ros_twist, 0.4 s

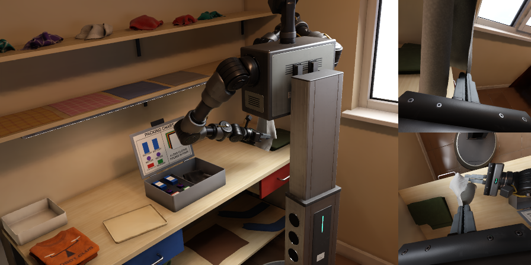R 388 -149 1152, 0 0 -100, -21 98 0, 2. L 335 -135 974, -9 -95 -31, -100 9 1, 2. Base. Camera -1102 1082 1746, 81 -46 -36, -51 -86 -7

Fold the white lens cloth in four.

right_twist: {linear: {x: -0.021, y: -0.015, z: -0.035}, angular: {x: 0.00, y: 0.00, z: -0.65}}
right_gripper: {position: 0.003}
left_twist: {linear: {x: -0.044, y: 0.083, z: -0.020}, angular: {x: 0.54, y: 0.04, z: 0.12}}
left_gripper: {position: 0.005}
cmd_vel: {linear: {x: 0.000, y: 0.000}, angular: {z: 0.000}}
